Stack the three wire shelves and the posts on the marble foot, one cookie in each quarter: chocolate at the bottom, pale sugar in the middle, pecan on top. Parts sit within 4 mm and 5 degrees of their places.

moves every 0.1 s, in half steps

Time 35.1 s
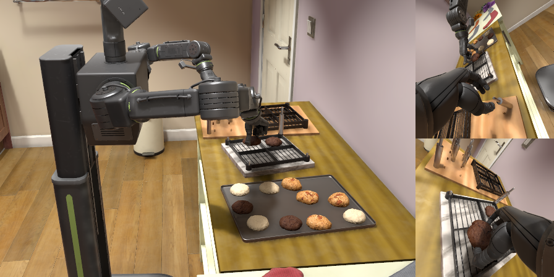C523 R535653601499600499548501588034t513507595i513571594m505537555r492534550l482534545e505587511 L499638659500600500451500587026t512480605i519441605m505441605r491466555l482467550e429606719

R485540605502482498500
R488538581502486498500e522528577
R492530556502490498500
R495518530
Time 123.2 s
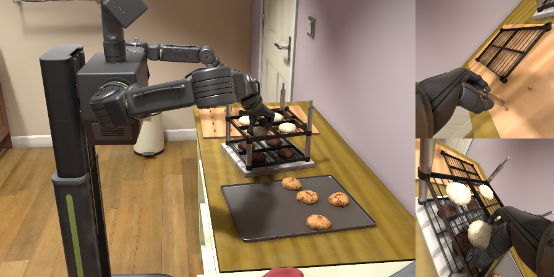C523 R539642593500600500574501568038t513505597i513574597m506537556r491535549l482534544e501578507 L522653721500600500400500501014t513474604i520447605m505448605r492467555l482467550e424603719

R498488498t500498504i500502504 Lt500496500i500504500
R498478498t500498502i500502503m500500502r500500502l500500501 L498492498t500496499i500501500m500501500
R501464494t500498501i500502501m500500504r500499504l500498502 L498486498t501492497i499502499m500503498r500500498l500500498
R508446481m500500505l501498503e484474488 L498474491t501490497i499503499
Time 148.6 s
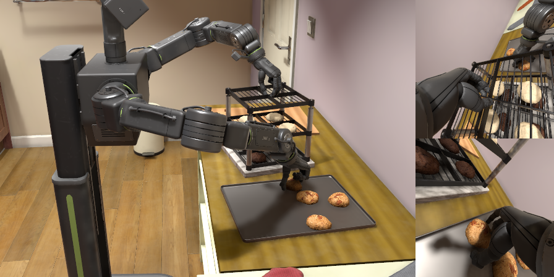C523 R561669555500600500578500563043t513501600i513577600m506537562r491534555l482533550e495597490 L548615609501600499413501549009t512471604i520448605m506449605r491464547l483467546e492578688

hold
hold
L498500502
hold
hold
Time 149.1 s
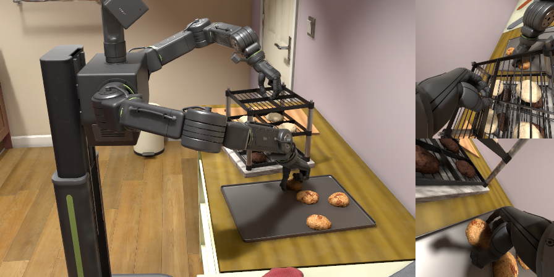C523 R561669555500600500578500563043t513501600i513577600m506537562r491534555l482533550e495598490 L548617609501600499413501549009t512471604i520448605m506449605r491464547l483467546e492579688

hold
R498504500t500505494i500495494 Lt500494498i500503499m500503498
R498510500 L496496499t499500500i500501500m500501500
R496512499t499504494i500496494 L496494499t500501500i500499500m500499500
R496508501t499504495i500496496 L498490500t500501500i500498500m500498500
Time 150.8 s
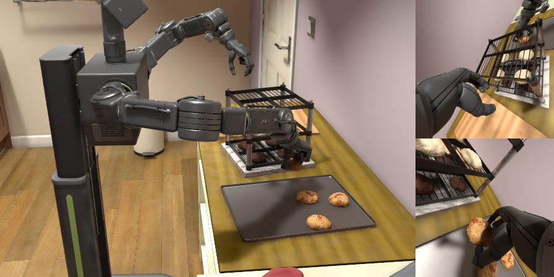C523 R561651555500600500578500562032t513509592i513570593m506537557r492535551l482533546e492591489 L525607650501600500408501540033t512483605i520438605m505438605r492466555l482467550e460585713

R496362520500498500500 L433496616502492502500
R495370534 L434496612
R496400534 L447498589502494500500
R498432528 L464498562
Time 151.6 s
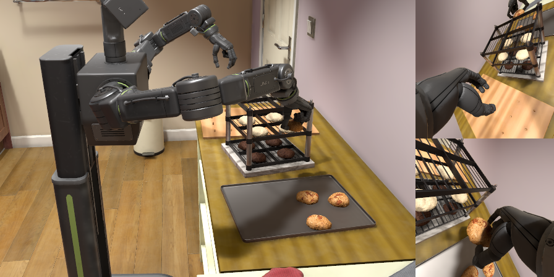C523 R561626563500600500577500563032t513509592i513570593m506537557r492535551l482533546e493579493 L513606673500600499406500535033t512483605i520438605m505438605r492466555l482467550e437597720

R496468518502498500500e504488511 L479496528e469496501
R497466524e506482520 L478498532502498500500e463494500
R496450544500498500500 L468498550502496500500
R494432572500498500500 L458496570500494500500
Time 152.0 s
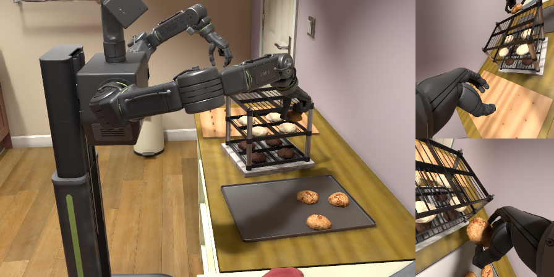C523 R561619569500600500577500564032t513509592i513570593m506537557r492535551l482533546e494576496 L509606680500600500406500534033t512483605i520438605m505438605r492466555l482467550e431597720

R489436602 L458494570e428494492
R489454625500496498500 L465496558500496500500e443488491
R488476635500496498500 L480498533
R490490637500496498500
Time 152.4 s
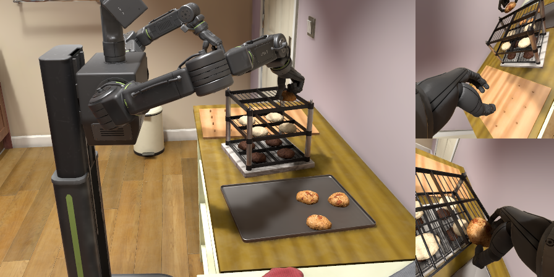C523 R559611590500600500576500566032t513509592i513570593m506537557r492535551l482533546e499570510 L504606689500600500405500532033t512483605i520438605m505438605r492466555l482467550e420596718

R490496637502496500500e528488613 L498498502
R488496637502496500500e523492618
R488498635502496498500e517496618
R487500624500496498500
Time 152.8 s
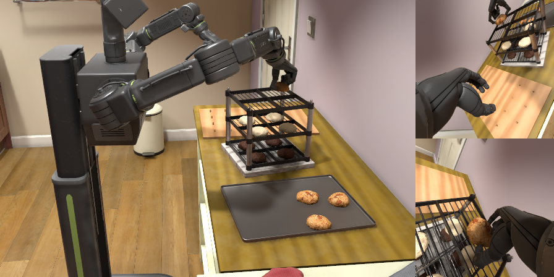C523 R558611613499600500574500567032t513509592i513570593m506537557r492535551l482533546e503568529 L504606689500600500405500532033t512483605i520438605m505438605r492466555l482467550e419596718

R491510594500496498500
R494516562
R497516530
Rt501504500i500495498m500500499r500500499l500501499
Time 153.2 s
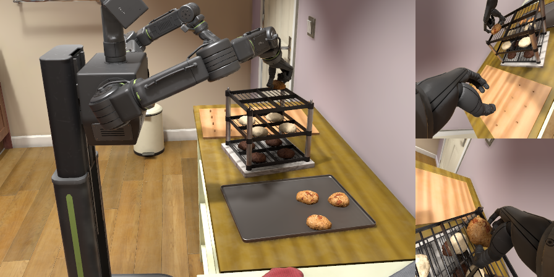C523 R557614624500600500573500568032t513509592i513570593m506537557r492535550l482533546e504570541 L504606689500600500405500532033t512483605i520438605m505438605r492466555l482467550e420596718

hold
R496498499
hold
Rt501506499i501493499m500500499r500501499
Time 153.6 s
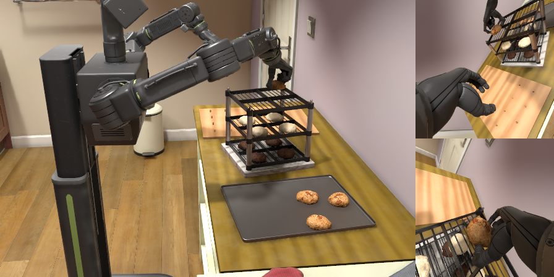C523 R557614624500600500573500568032t513509592i513570592m506537556r492535550l482534545e505570542 L504606689500600500405500532033t512483605i520438605m505438605r492466555l482467550e419596718

hold
Rt500507499m500500498r500501498l500501498
R497498493 L497498495
hold
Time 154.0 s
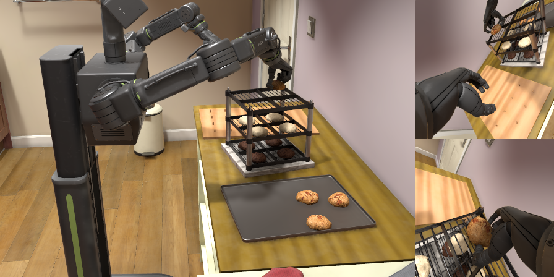C523 R557614624500600500573500568032t513509592i513570592m506537554r492536548l481535543e504570541 L504606689500600500405500532033t512483605i520438605m505438605r492466555l482467550e419596718

L499498496
Rm500501499 L499498496
hold
hold
R497512497
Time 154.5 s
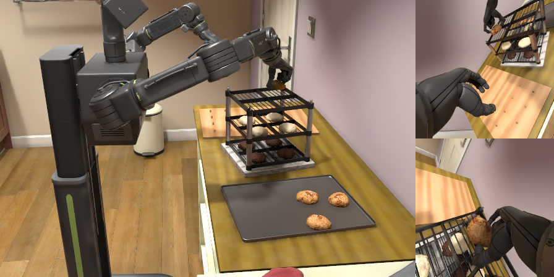C523 R557614624500600500573500568032t513509592i513570592m506538553r492536547l481535543e505570541 L504606689500600500405500532033t512483605i520438605m505438605r492466555l482467550e420596718

R496524499
R496530499
R496530499
R496520499
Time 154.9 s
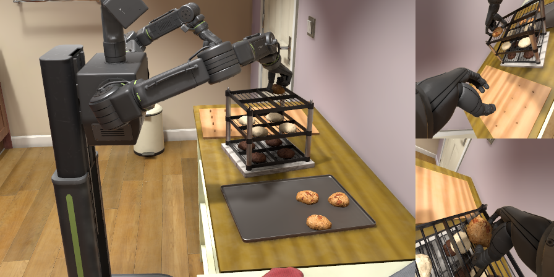C523 R557618624500600500573500568032t513509592i513570592m506538553r492536547l481535543e505572541 L504606689500600500405500532033t512483605i520438605m505438605r492466555l482467550e420596718

hold
hold
hold
Rt500505500i501495499
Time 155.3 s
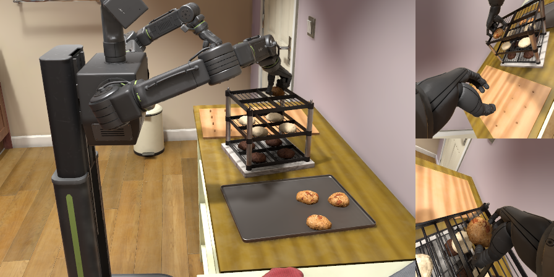C523 R557620624500600500573500568032t513509592i513570592m506538553r492536547l481535543e505573541 L504606689500600500405500532033t512483605i520438605m505438605r492466555l482467550e420596718

R498496498t500502500i500498500
R498494498t500499501i500500501
R497492497t501499501i500501502
R497490497t501498503i500502503
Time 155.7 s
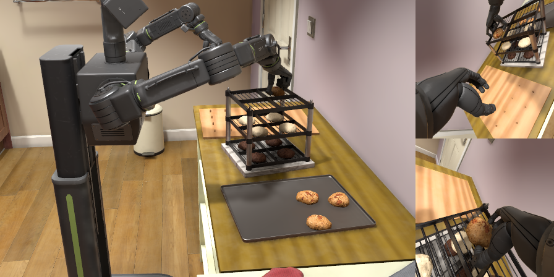C523 R557619624500600500573500568034t513508593i513571594m506538553r492536547l481535543e505572541 L504606689500600500405500532033t512483605i520438605m505438605r492466555l482467550e420596718

R497488497t500497503i500503503
R498476498t499495506i500505506m500499502r500500501l500500501
R499460494i500504505m500499505l501498502e491482502
R502440474500502500500r500498505l501498505
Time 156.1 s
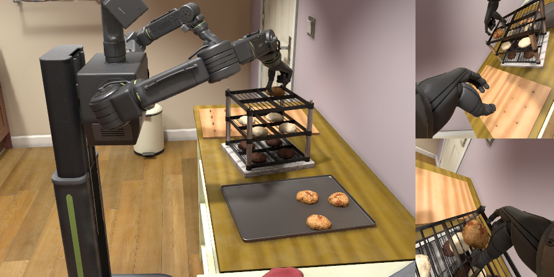C523 R557614624500600500573500568041t513503599i512577600m506537556r492536548l482534544e505571541 L504606689500600500405500532033t512483605i520438605m505438605r492466555l482467550e420596718

R504428446500504500500t500498501i500501501m500500505r500499504l500499503
R509444412500506500500m500500505r500499502l500500502
R514472382500508500500r500500502l500500501e488488409
R517496367500508500500l500500501e486498398
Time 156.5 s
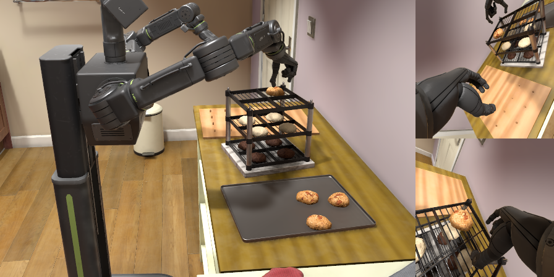C523 R559606609500600500576500566043t513501599i512577600m506537562r492534552l482533547e503567531 L504606689500600500405500532033t512483605i520438605m505438605r492466555l482467550e420596718

R519508361500508500500r500500503l500500501e482506396
R518512363500510500500l500500501e481514400
R516518364500510502500l500500501e479520403
R515534368500510502500r500500501e477526409
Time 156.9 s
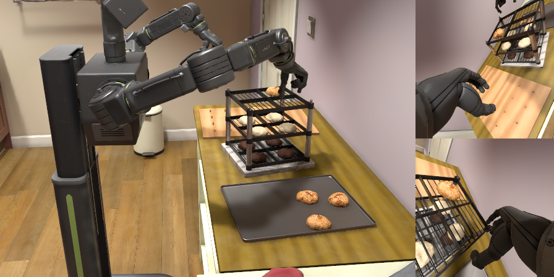C523 R563609586500600501579499561043t513501599i512577600m506537562r492534555l481533549e499568513 L504606689500600500405500532033t512483605i520438605m505438605r492466555l482467550e420596718

R516554374500508502500l501500501e478534417
R516572385500508500500l501499501
R514586392500506500500l501500501
R512592398500506500500l500500501
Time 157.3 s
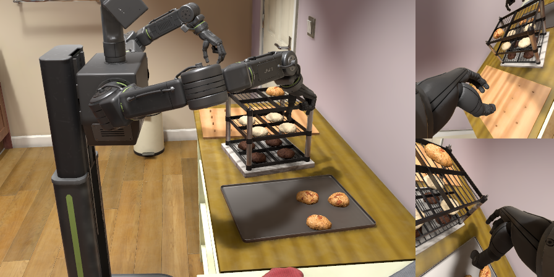C523 R566621567500600501582499558043t513501599i512577600m506537562r492534555l482533550e496575499 L504606689500600500405500532033t512483605i520438605m505438605r492466555l482467550e420596718

R512596398500506500500
R512596400500508500500e480548451
R511596398498508500500e481546457
R510596400498508500500e480546461
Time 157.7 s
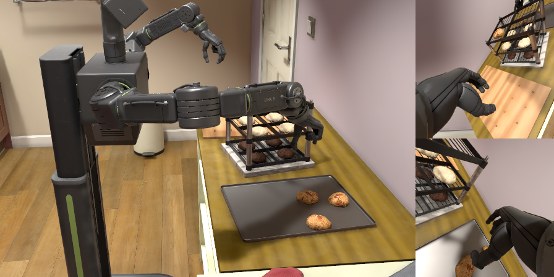C523 R568638550500600501584500554043t513501599i512577600m506537562r492534555l482533550e492584490 L504606689500600500405500532033t512483605i520438605m505438605r492466555l482467550e420596718

R511598404e485550468
R510600418500506500500e487550475
R507602434e493546484
R504586456e501540494
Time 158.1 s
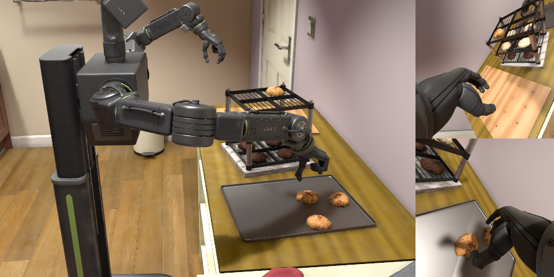C523 R570655537500600501585500552043t513501599i512577600m506537562r492534555l482533550e489592485 L504605688500600500405500532033t512483605i520438605m505438605r492466555l482467550e420596718

R501564478
R498538491
hold
hold
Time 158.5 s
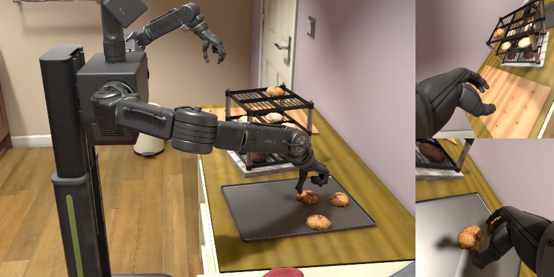C523 R570662535500600501586500552043t513501599i512577600m506537562r492534555l482533550e490596485 L504606689500600500405500532033t512483605i520438605m505438605r492466555l482467550e419596718

hold
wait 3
R500498502
hold
hold
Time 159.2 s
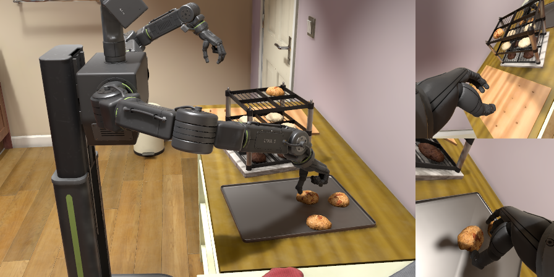C523 R570662535500600500586500552043t513501599i512577600m506537562r492534555l482533550e490596485 L504606689500600500405500532033t512483605i520438605m505438605r492466555l482467550e419596718

hold
hold
R496508499
R496520499500502500500
R496530499
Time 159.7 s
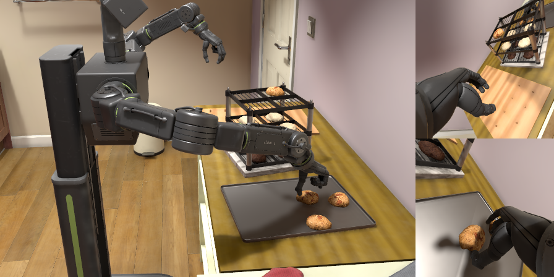C523 R570664535500600500586500551043t513501599i512577600m506537562r492534555l482533550e490596485 L504606689500600500405500532033t512483605i520438605m505438605r492466555l482467550e419596718

R498534500
R498532500498500500500
R498526500
R498516500
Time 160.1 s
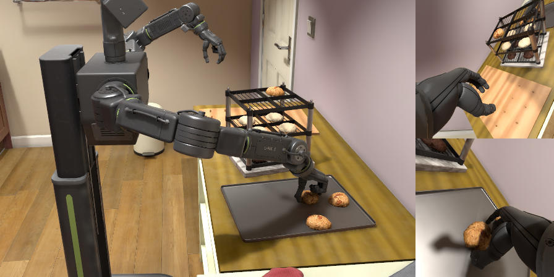C523 R570669535500600500586500551043t513501599i512577600m506537562r492534555l482533550e491599486 L504606689500600500405500532033t512483605i520438605m505438605r492466555l482467550e419596718

R498506500
hold
hold
R498504500t500502498i500497497
R498510500t500506494i500495494
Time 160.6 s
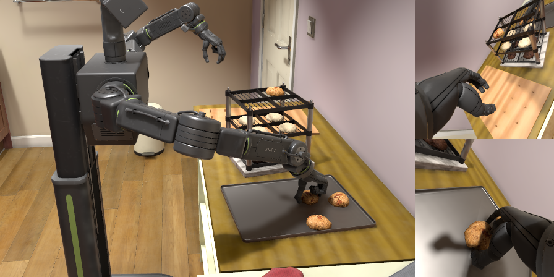C523 R570670535500600500586500551041t513502598i512575599m506537562r492534555l482533550e491599486 L504606689500600500405500532033t512483605i520438605m505438605r492466555l482467550e419596718

R498512500i500495494
Rt500504495i500496494
R498504500t500501499i501495496
Rt500498502i501495498
Rt500504499i500499501
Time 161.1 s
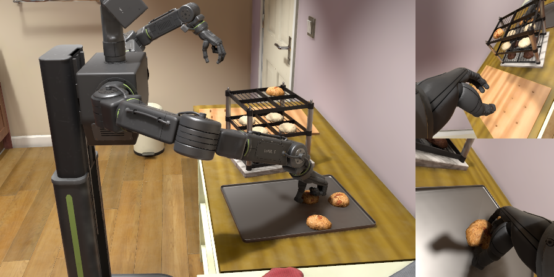C523 R570671535500600500586500551034t513506594i513569592m506537561r492534555l482533550e491600486 L504606689500600500405500532033t512483605i520438605m505438605r492466555l482467550e419596718

R498500500t500508497i500497501m500500499r500500498l500500498
R497496497m500500498
R498490498i500496500m500500497r500500497
R498474500t500504499l501500498
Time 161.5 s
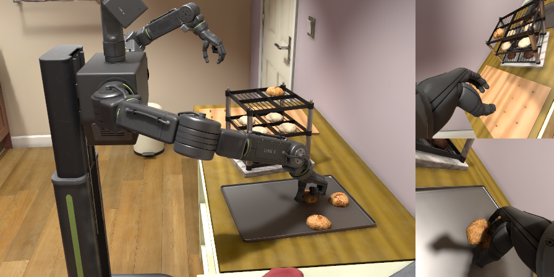C523 R570671535500600500586500551031t513510592i513571593m506537559r492534553l482533548e491600486 L504606689500600500405500532033t512483605i520438605m505438605r492466555l482467550e420596718

R498456500i501494499m500500497r500500498
R498424500r500500498l501500498e493464494
R496396501e488454491
R491378514500496500500e485446493
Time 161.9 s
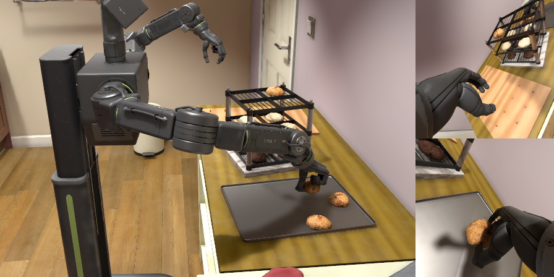C523 R570660535500600500586500551032t513509592i513570593m506537556r492534551l483533546e490595485 L504606688500600500405500532033t512483605i520438605m505438605r492466555l482467550e420596718

R482372533500492500500e488448497
R473380556502488500500r500501499l500501499e498450508
R463390576502484502500
R457400591500480502500
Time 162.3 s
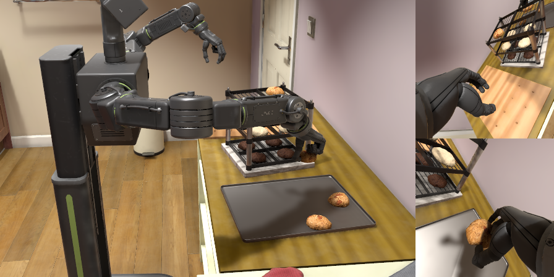C523 R567639543500600500583500556032t513509592i513570593m506537556r492535550l482534545e488586485 L504605688500600500405500532033t512483605i520438605m505438605r492466555l482467550e420596718

R454406596500478500500
R454408596500478500500
R452408598502478500500e516454538
R452408598502478500500e517450545
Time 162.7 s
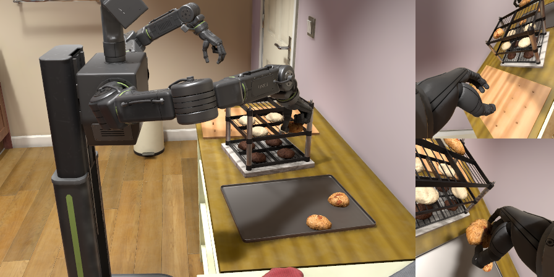C523 R559624560500600500575500566032t513509592i513570593m506537556r492535550l482534545e490579490 L504606689500600500405500532033t512483605i520438605m505438605r492466555l482467550e420596718

R451412600500476500500
R449428608500476500500
R446446613500474500500
R442470620502472500500e528474566
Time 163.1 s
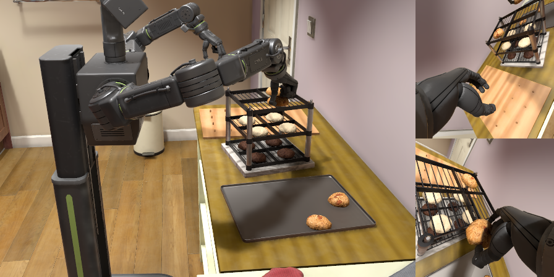C523 R551611578500600499565500576032t513509592i513570593m506537556r492535550l482534545e494572499 L504606689500600500405500532033t512483605i520438605m505438605r492466555l482467550e420596718

R440488624502472502500e529480572
R439500626502472500500e530486576
R439504626502472500500e531492581
R442508620502472500500e529496582
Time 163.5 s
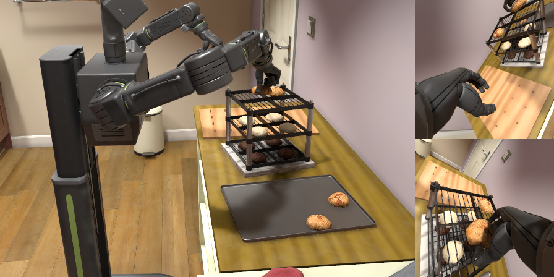C523 R541610600500600500552500586032t513509592i513570593m506537556r492535550l482534545e499568512 L504606689500600500405500532033t512483605i520438605m505438605r492466555l482467550e420596718

R447512611502474500500
R457518585502480500500
R471520557502488500500
R483516529
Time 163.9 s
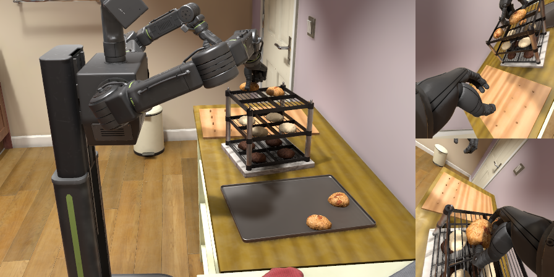C523 R534612616500600500540500592032t513509592i513570593m506537556r492535550l482534545e502569523 L504606689500600500405500532033t512483605i520438605m505438605r492466555l482467550e420596718

hold
hold
hold
hold
hold
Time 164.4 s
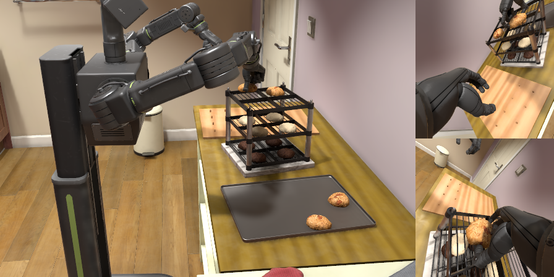C523 R533614618499600500540500592032t513509592i513570593m506537556r492535550l482534545e503569524 L504606689500600500405500532033t512483605i520438605m505438605r492466555l482467550e420596718

hold
R497498495
hold
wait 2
R499512496
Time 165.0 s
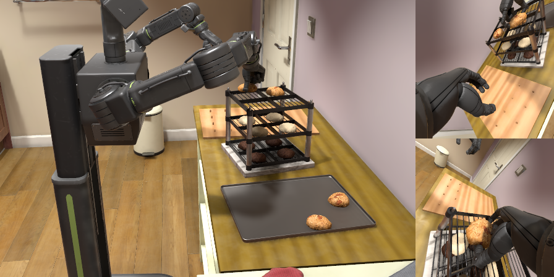C523 R533614617499600500540500592032t513509592i513570593m506537556r492535550l482534545e503569524 L504606689500600500405500532033t512483605i520438605m505438605r492466555l482467550e420596718

R501524494
R501532494
R499528496
R498520498
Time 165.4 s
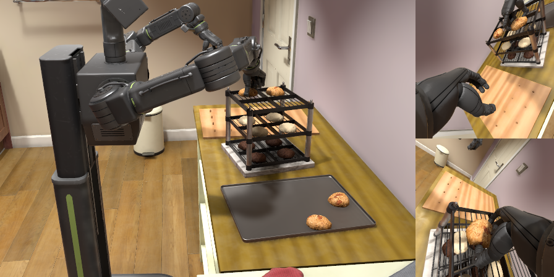C523 R534618617499600500540500592032t513509592i513570593m506537556r492535550l482534545e504571523 L504606689500600500405500532033t512483605i520438605m505438605r492466555l482467550e420596718

hold
hold
R497500497
hold
hold
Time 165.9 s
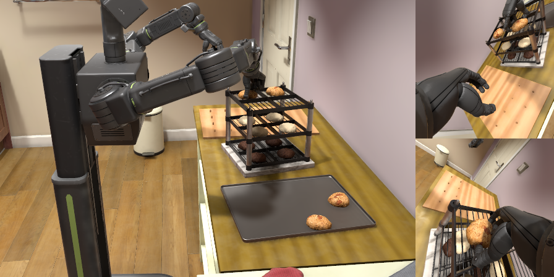C523 R533620617499600500540500592032t513509592i513570593m506537556r492535550l482534545e504572523 L504606689500600500405500532033t512483605i520438605m505438605r492466555l482467550e420596718

R498498498t500502500i500497499
R498496498t499500500i500500501
R498494498t500499501i500501502
R498492498t500498502i500502503
R498492498t501497503i500502503
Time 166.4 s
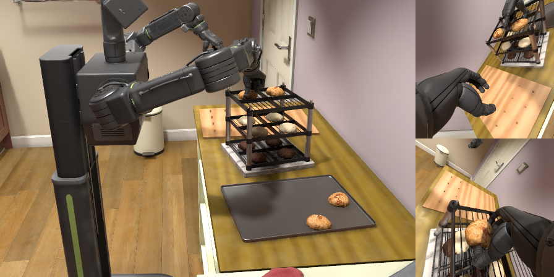C523 R534619617499600500540500592035t513507593i513572595m506537556r492535550l482534545e504572523 L504606689500600500405500532033t512483605i520438605m505438605r492466555l482467550e420596718

R497490497t500496505i500504504m500500501r500500501l500500501
R497476497t500495506i500504505m500500503r500500502l500499502
R497460493m500500505e492482500
R505440477500504500500i500501502l500499502e486474489
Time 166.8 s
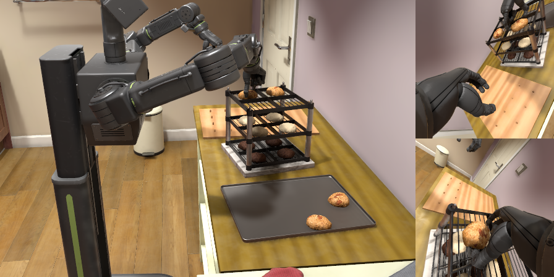C523 R534615616499600500540500592042t513502599i512577600m506537560r492535552l482533547e503570523 L504606689500600500405500532033t512483605i520438605m505438605r492466555l482467550e420596718

R513430452500508498500m499500503r500500502l500499502e480474469
R525450417500514500500e476484441
R531478390500520500500t499499500
R539502373500524500500m500500501r499500502l500500501
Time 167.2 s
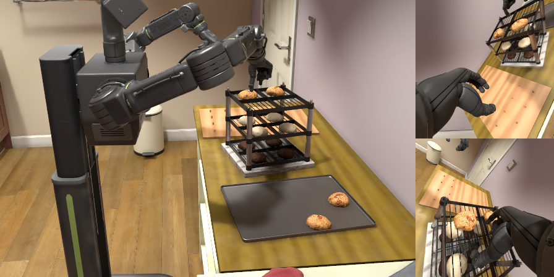C523 R538607603500600500548500588043t513502600i512577601m505537562r492535553l482532549e499567515 L504606689500600500405500532033t512483605i520438605m505438605r492466555l482467550e420596718

R540514368500524500500
R540518367498524500500e466520414
R537518369498524500500r500499501e463520420
R537518369498526500500e461520426
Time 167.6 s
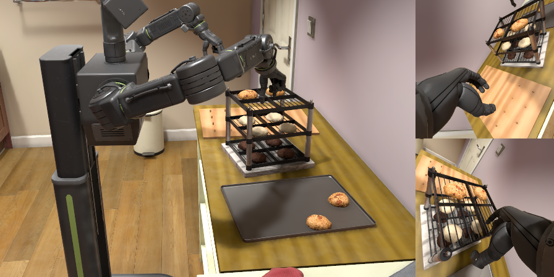C523 R545610581500600500560500580043t512501600i512577601m505537562r491534555l482532550e494571499 L504606689500600500405500532033t512483605i520438605m505438605r492466555l482467550e420596718

R537518369500526500500e460524430
R539528371500524500500e463530436
R539540373498524500500e466534443
R535556381498522500500e467538447
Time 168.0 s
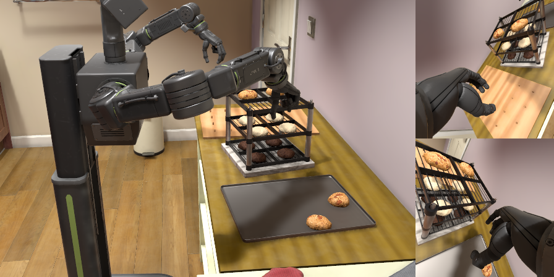C523 R552616559500600501571500571043t512501600i512577601m505537562r491534556l482532550e487576488 L504606689500600500405500532033t512483605i520438605m505438605r492466555l482467550e420596718

R533570389498522500500e471540455
R530578392498520500500e472542459
R532582394498520500500e477542466
R529584396500520500500e476542468
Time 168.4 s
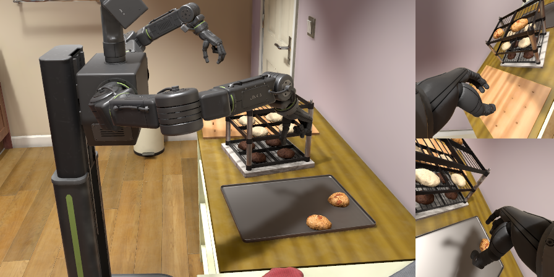C523 R558629541500600500579500562043t512501600i512577601m505537562r491534556l482532550e482583480 L504606689500600500405500532033t512483605i520438605m505438605r492466555l482467550e420596718

R529586396500520500500
R529586398500520500500
R531586398498520500500
R531584396498520500500
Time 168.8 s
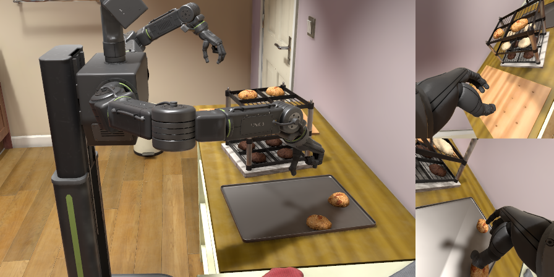C523 R563644524500600500585500552043t512501600i512577601m505537562r491534556l482532550e479590476 L504605688500600500405500532033t512483605i520438605m505438605r492466555l482467550e420596718

R531584398498520498500
R528580402498518498500e499534496
R526576410498518498500e506528501
R520560427498514500500
